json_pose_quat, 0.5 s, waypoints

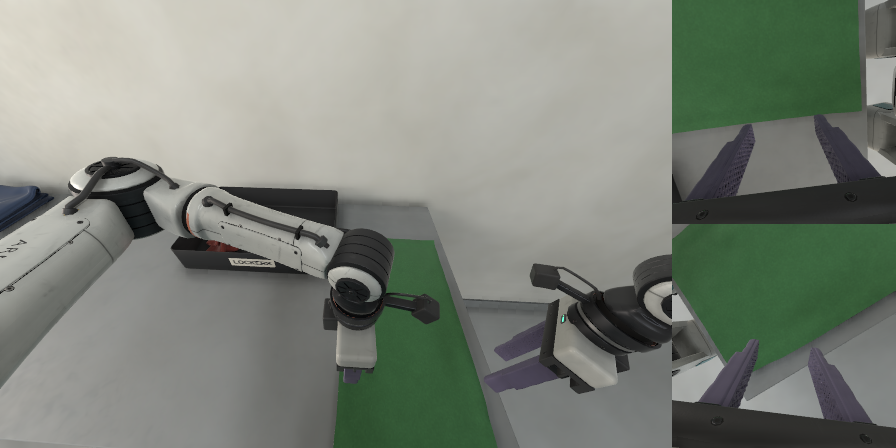R 299 -270 115, -3 24 -97, 76 -63 -18, 61. L 298 -6 116, -1 0 -100, -100 -4 1, 73. Base. Head 6 43. Camera 153 8 570, 73 7 -68, 10 -100 0
{"right": {"position": [0.299, -0.270, 0.115], "rotation": [0.117, -0.901, -0.417, -0.038], "gripper": 0.061}, "left": {"position": [0.298, -0.006, 0.116], "rotation": [0.005, 0.721, -0.693, -0.002], "gripper": 0.073}, "base": [0.000, 0.000, 0.000], "head": [0.099, 0.750]}

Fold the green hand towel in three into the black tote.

{"right": {"position": [0.347, -0.259, 0.124], "rotation": [0.037, -0.812, -0.582, -0.023], "gripper": 0.064}, "left": {"position": [0.339, -0.011, 0.125], "rotation": [0.005, 0.720, -0.694, 0.002], "gripper": 0.069}, "head": [0.101, 0.749]}
